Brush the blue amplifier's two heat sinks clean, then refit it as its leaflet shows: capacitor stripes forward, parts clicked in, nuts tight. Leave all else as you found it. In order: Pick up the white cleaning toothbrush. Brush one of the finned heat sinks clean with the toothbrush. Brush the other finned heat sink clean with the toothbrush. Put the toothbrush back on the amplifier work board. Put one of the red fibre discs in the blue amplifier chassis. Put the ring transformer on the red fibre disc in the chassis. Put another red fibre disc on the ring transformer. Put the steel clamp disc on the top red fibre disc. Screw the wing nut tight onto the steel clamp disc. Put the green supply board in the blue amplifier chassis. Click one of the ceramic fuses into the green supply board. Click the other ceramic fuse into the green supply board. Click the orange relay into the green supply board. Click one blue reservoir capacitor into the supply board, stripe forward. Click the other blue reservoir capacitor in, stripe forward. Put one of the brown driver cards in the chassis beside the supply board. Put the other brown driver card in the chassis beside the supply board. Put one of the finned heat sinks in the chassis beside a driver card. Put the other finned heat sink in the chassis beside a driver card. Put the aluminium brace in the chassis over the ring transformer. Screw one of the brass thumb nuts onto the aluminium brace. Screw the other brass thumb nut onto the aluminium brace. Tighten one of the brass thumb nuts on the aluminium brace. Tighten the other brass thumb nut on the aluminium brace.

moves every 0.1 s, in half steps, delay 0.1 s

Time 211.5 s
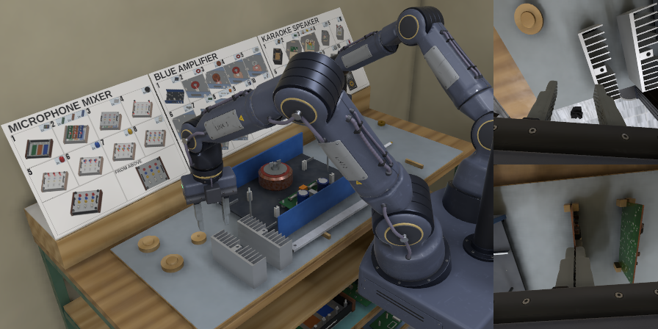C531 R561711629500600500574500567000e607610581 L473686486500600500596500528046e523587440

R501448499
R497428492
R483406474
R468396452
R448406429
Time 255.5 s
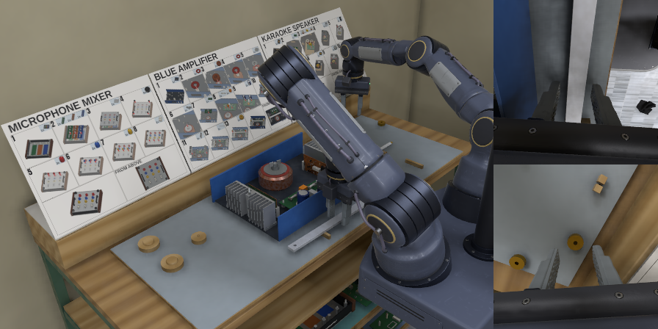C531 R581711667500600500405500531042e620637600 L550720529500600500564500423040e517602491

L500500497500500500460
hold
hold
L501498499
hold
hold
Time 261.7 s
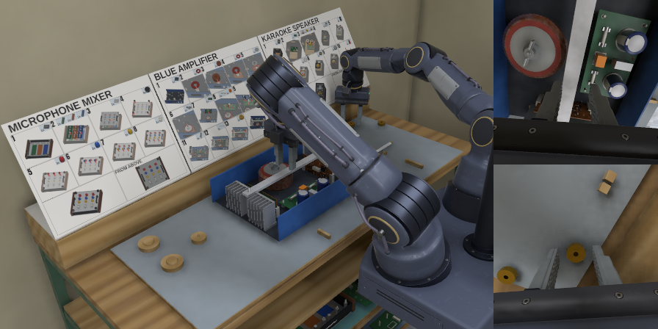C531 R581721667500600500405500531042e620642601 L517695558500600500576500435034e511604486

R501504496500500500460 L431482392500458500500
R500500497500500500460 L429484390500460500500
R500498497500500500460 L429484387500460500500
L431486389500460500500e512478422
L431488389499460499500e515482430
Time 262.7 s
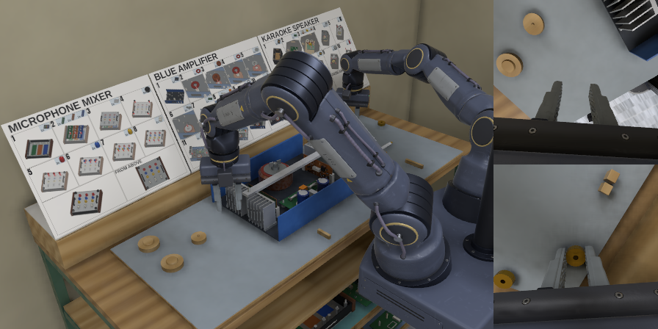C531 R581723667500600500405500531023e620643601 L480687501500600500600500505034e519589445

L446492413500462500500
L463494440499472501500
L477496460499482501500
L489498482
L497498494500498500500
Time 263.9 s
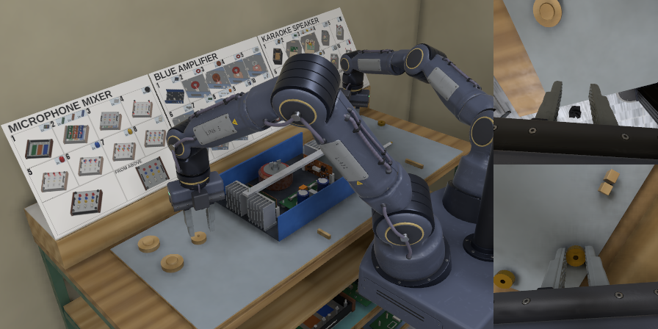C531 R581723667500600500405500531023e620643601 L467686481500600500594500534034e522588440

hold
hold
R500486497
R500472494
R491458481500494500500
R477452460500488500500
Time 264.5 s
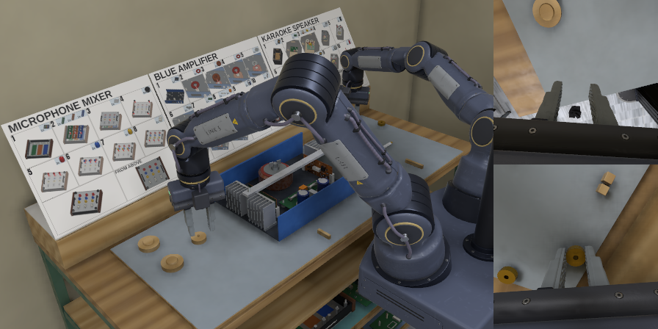C531 R581720667500600500405500531023e620641601 L467686481500600500594500534034e522588440

R456452436500482500500
R442456415500478500500
R433462401499476499500
R430466393499476499500
R430470396500476500500
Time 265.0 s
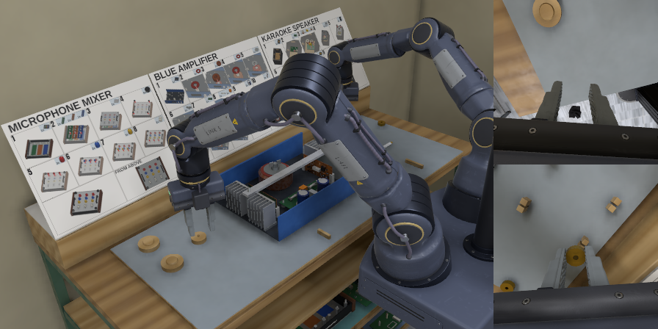C531 R567708646500600500401500512023e620623595 L467686481500600500594500534034e522588440

R427470393499476501500
R428472395499478501500
R430476396500478500500
R430476396500478500500
R427476390499476499500
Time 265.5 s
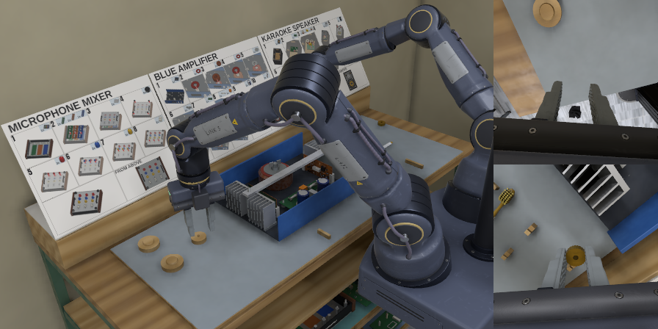C531 R549702621500600500400500493023e613612586 L467686481500600500594500534034e522588440

R428478392499478499500
R425478392499478501500
R430480396499478501500
R430480393500476500500
R427480390500476500500
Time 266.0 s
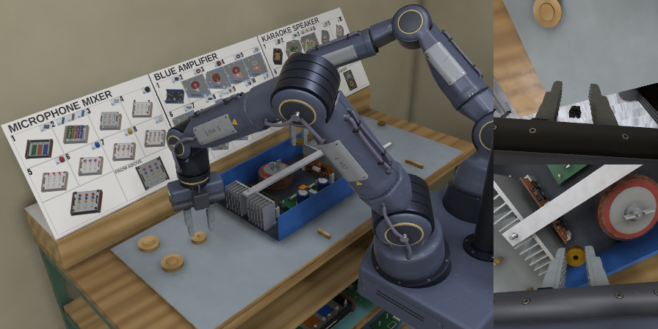C531 R528696590500600500404500471023e601609577 L467686481500600500594500534034e522588440

R427480393500478500500
R427484393499478501500
R428484395499476501500
R430484393499476501500
R430486396501476501500
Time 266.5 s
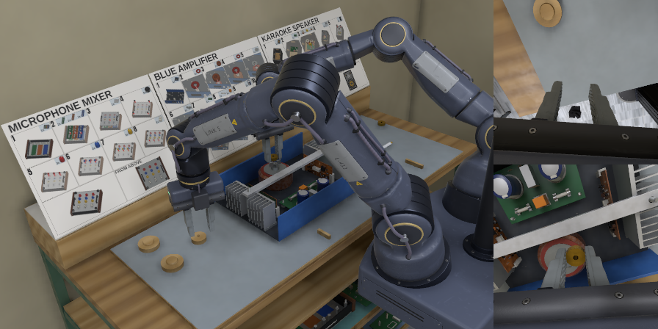C531 R510692564501600500412500453023e585612564 L467686481500600500594500534034e522588440

R436490404501476501500
R446492419499478501500
R462496441499482501500
R477500466500488500500
R492502485
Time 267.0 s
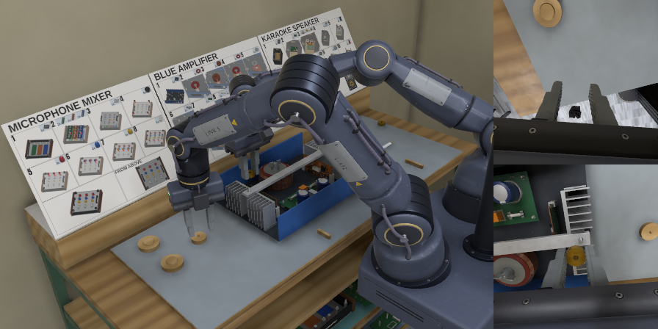C531 R493690541501600500424500435023e571620549 L467686481500600500594500534034e522588440

hold
R503498500500500503500
hold
hold
hold
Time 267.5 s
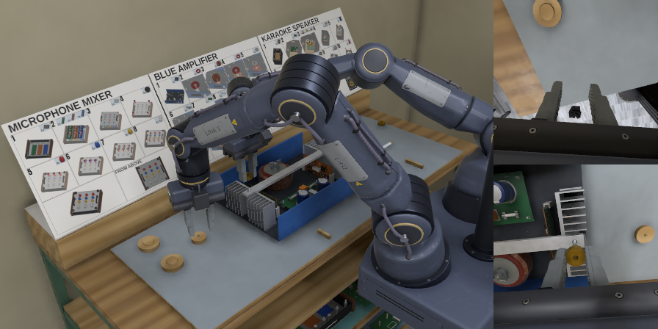C531 R492690539500600500425500434023e570621547 L467686481500600500594500534034e522588440

hold
R504498501
R506498503
hold
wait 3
R503502500
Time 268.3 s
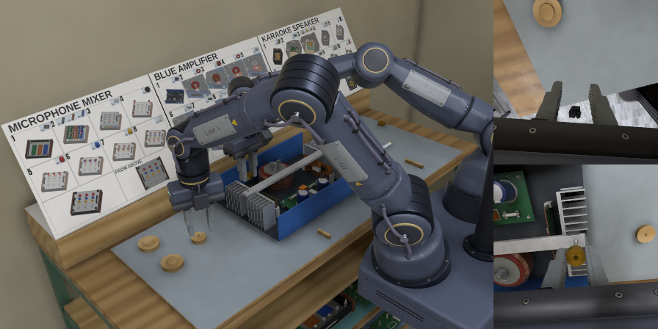C531 R493690540500600500425500434023e570621547 L467686481500600500594500534034e522588440

R504506501
R504508501
R504508501
R503510500
R503510500
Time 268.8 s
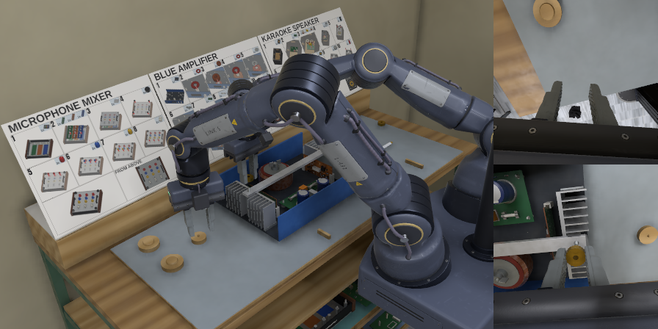C531 R493692540500600500425500434023e570622548 L467686481500600500594500534034e522588440

R503508500
R503508500
R503508500
R503508500
R503508500
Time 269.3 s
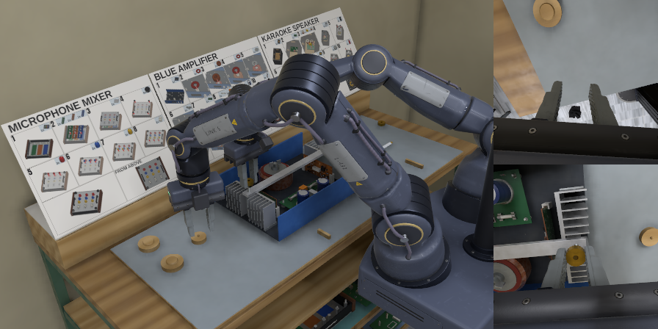C531 R493695540500600500425500434023e570623548 L467686481500600500594500534034e522588440

R503510500
R503510500
R504510501
R506508500
R504508498
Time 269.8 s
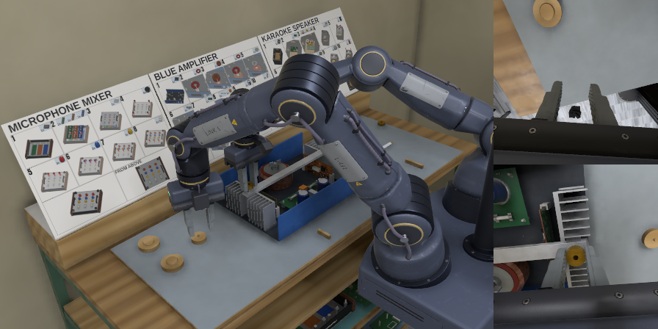C531 R493698540500600500425500434023e570624548 L467686481500600500594500534034e522588440

R503508500
hold
R503498500
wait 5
R504498501500500500515
hold
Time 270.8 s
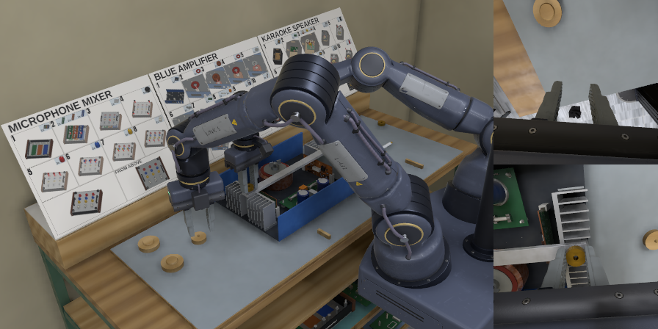C531 R493699540500600500425500434023e569624548 L467686481500600500594500534034e522588440

hold
hold
hold
hold
R503486500
R506474503500502500500
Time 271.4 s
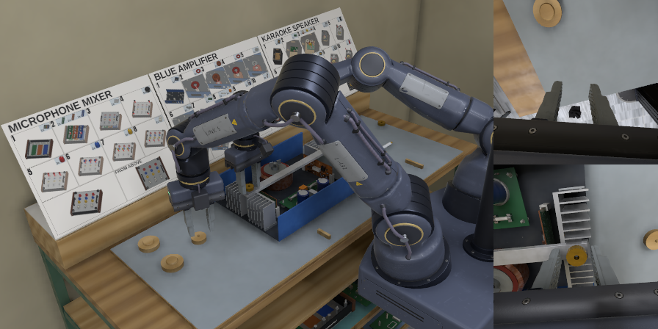C531 R493699540500600500425500434038e569624549 L467686481500600500594500534034e522588440

R518470516500506500500
R536476535500512500504
R558482561500516500500
R576488580500522500500
R588494593500524500500
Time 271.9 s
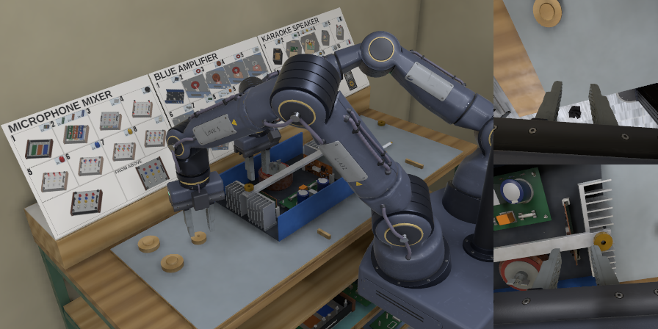C531 R499693547500600500420500440038e576617554 L467686481500600500594500534034e522588440

R591500593500522500500
R593500597500522500500
R591502596499522499500
R593504597499522499500
R590504595500520500500
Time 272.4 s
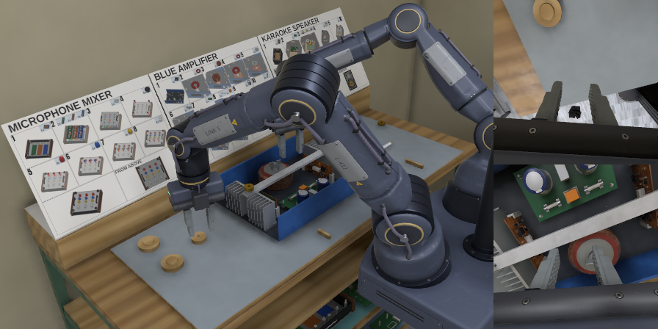C531 R525694575500600499408500460042e596606570 L467686481500600500594500534034e522588440

R591504596501520499500
R593506597501522499500
R591508596500522500500
R591508596500520500500
R593508597500520500500
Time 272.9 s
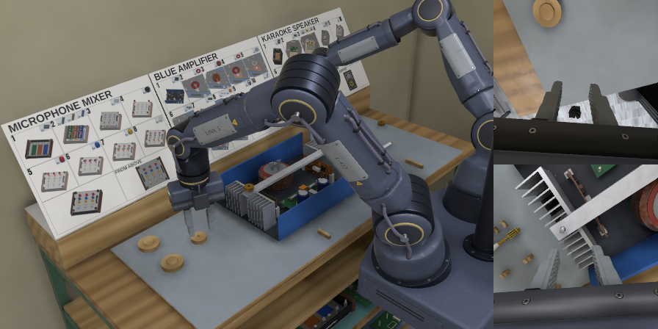C531 R548696601500600500402500479042e614602578 L467686481500600500594500534034e522588440

R590510595500520500500
R590510595500520500500
R593512597501522499500
R591514596501522499500
R590516595500522500500
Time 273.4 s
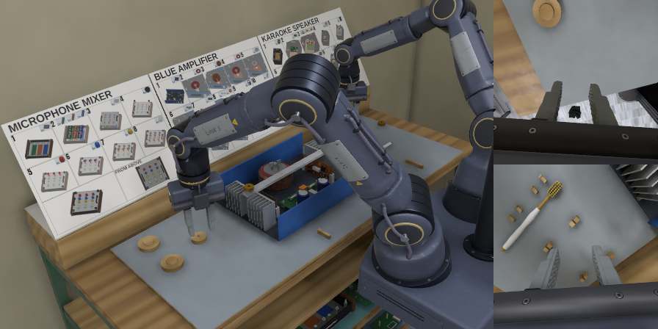C531 R572699626500600500400500498042e627604585 L467686481500600500594500534034e522588440

R591516596500522500500
R590518595500522500500
R588520593501522501500
R585524591503522500500
R581526584501522499500
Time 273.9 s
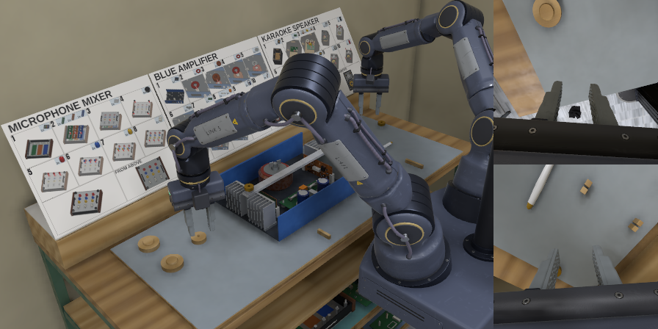C531 R595704652500600500402500518042e636612592 L467686481500600500594500534034e522588440

R566530570500520500500
R545528546500514500500
R524522524503508500500
R509510508
hold
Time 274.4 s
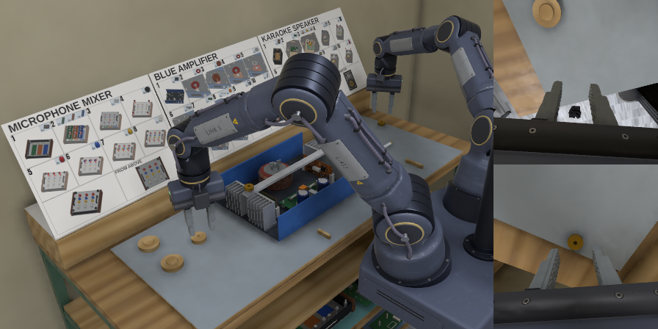C531 R607711666500600500405500531042e638624599 L467686481500600500594500534034e522588440

R501498499500500500500
hold
hold
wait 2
R500498497
R498498496
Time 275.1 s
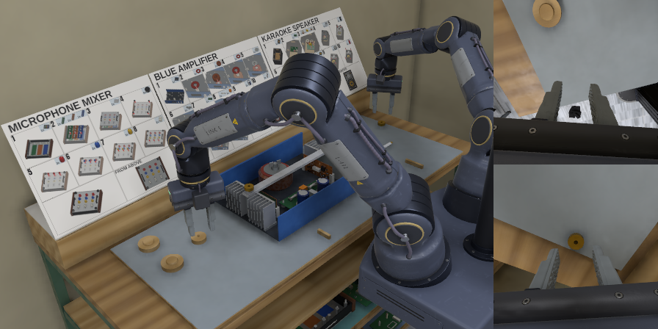C531 R607711666500600500405500531042e638625599 L467686481500600500594500534034e522588440

hold
hold
hold
R501510499
R501526499
R501542499
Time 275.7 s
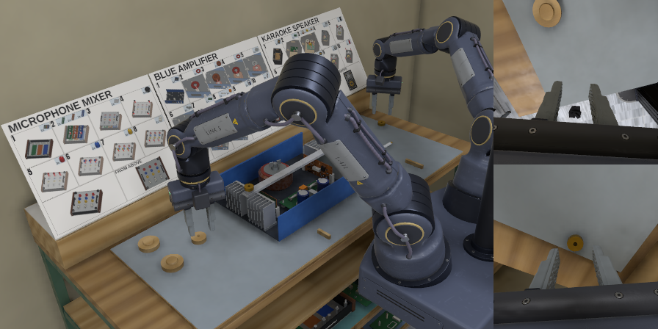C531 R607713666500600500405500531042e638625599 L467686481500600500594500534034e522588440

R501548499
R503538497
R501522499
R501510499
R501504499
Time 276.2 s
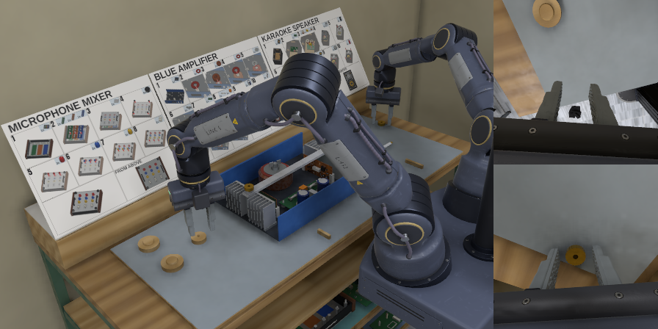C531 R607722665500600500405500531042e637630601 L467686481500600500594500534034e522588440

R501500499
R501500499500500500460
R501498499500500500460
R501498499500500500460
R500498497500500500467
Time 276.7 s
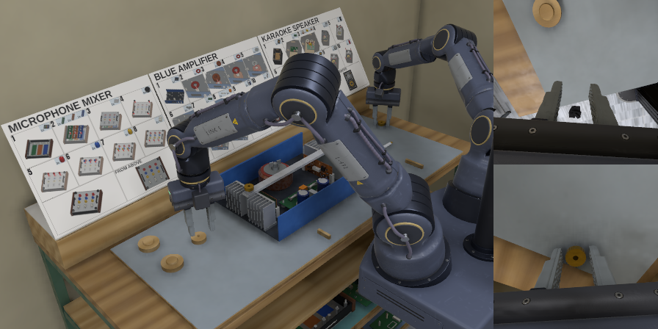C531 R607723666500600500405500531026e637631601 L467686481500600500594500534034e522588440

hold
hold
hold
R501498499
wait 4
R501484499 L504498504500490500506
R498470496500498500500 L508498512500476500500
R489460485500490500500 L514496526500456500500
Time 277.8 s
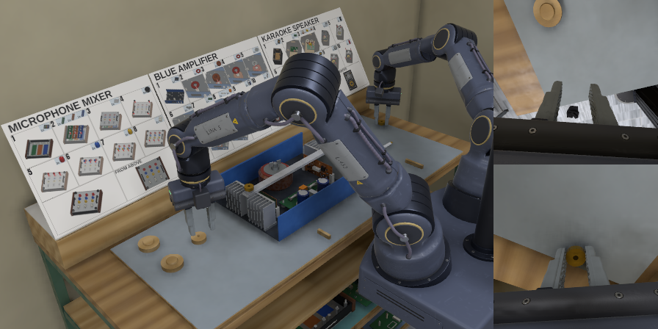C531 R607721666500600500405500531024e637630601 L467686482500600500592500539035e522588440

R479460467500480500500 L519496539500438500500
R459456444500468500500 L525494553500422500500
R442456424500460500500 L530494562500414500500
R432458411500456500500 L532496569500412500500
R430460407500454500500 L533496573501410501500
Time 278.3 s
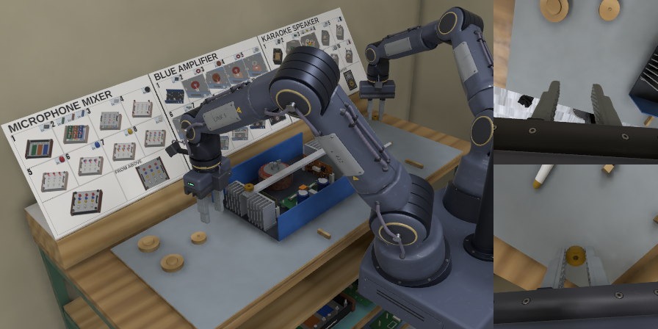C531 R597710652500600500400500505024e637618595 L473685495500600500550500587040e521587446

R430462404497454500500 L535494572501410501500
R429464403497456500500 L535494572500410500500
R429466406500456500500 L533496571500412500500
R427466404500456500500 L535498572501412499500
R426466400499454501500 L535498572503408500500
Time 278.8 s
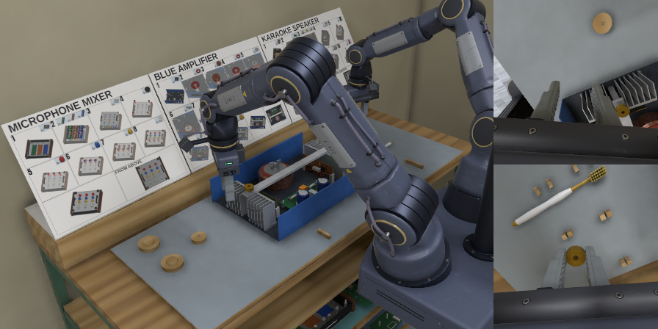C531 R578701628500600501407500464024e634605587 L482684515500600499471501596040e521587457

R427466402499454501500 L533500573501408501500e500508551
R427468404500454500500 L533502571500408500500
R429470406500454500500 L533506568500410500500
R435474411499456499500 L529508561501416501500
R447478428499462499500 L522510547501428501500
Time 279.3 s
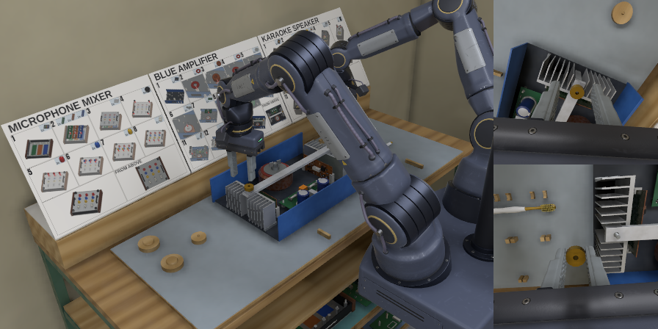C531 R558693602500600500430500429024e627600581 L490685534500600500410500544040e522589471

R462484447499470501500 L516512530501448501500
R476488467499480501500 L511514515500470500500
R492494485500490500500 L504506504500488500500
hold
hold
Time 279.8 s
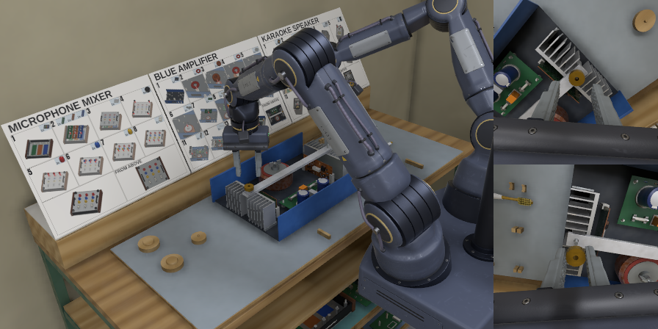C531 R551690592500600500446500416024e622600579 L493688540500600500401500511040e524590479

hold
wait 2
L500500497
R503500500
hold
hold
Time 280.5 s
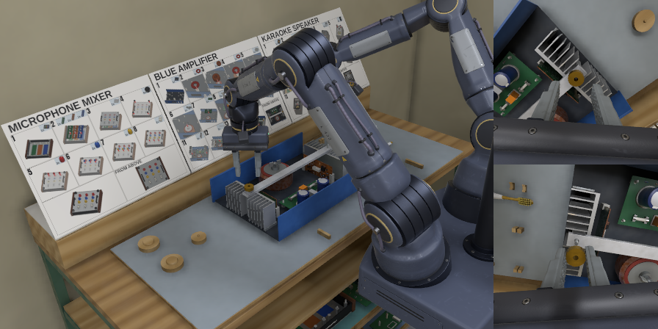C531 R551690593500600500446500416024e622600579 L493688540500600500401500512040e524590479

R501498499
hold
R500500497
R500504497
R501508496
R503510497
R501510499
R501508499
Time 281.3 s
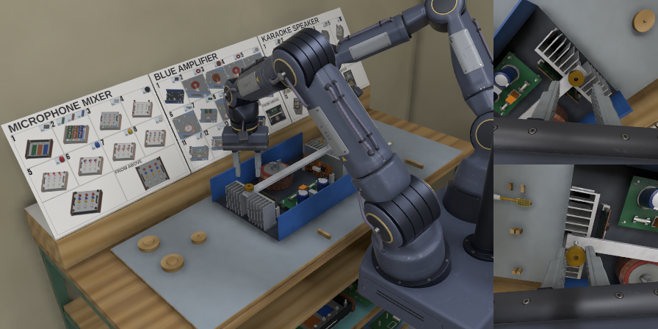C531 R551692592500600500446500416024e621600579 L493688540500600500401500512040e524590479

R501508499
R501508499
R501508499
R501510499
R501510499
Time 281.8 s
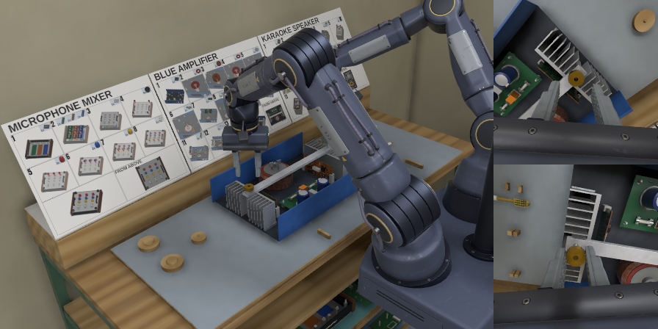C531 R551694592500600500446500416024e620601580 L493688540500600500401500512040e524590479

R501510499
R501510499
R501510499
R501508499
R501508499
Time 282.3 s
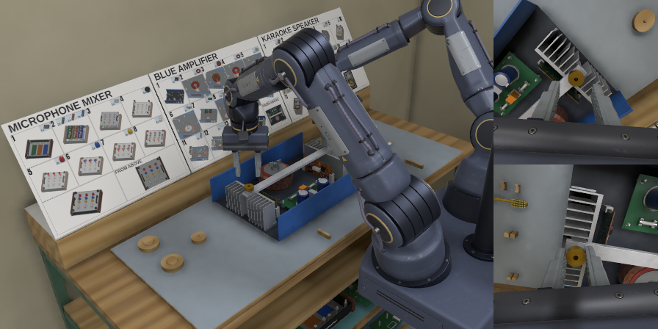C531 R551697592500600500446500416024e619602581 L493688540500600500401500512040e524590479

R501508499
R503506500
R501498499
hold
hold
hold
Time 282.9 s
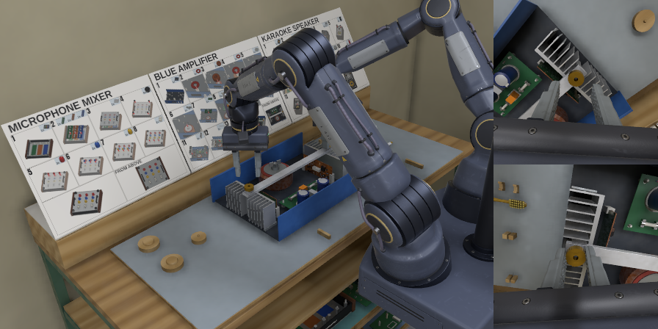C531 R551699592500600500446500416024e619603581 L493688540500600500401500512040e524590479

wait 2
L501508499
L501518499
L501530499
L501536499
L501536499
L501530499
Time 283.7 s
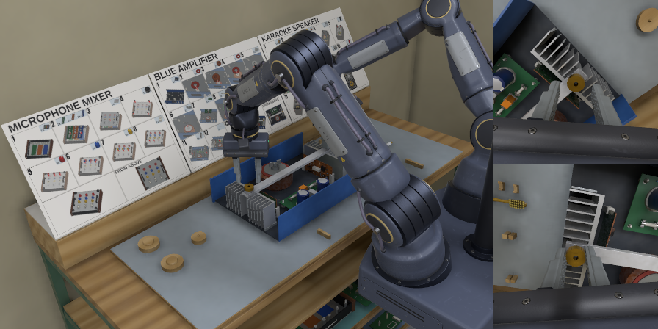C531 R551699592500600500446500416024e619603581 L493693540500600500401500512040e523592481

L501518499
L501512499
L501506499
hold
hold
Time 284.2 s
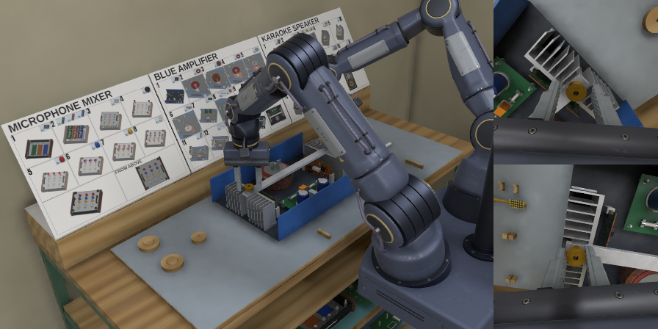C531 R551699592500600500446500416024e619603581 L493699540500600500401500512040e522594483

L501498499500500500460
hold
hold
L501498499
hold
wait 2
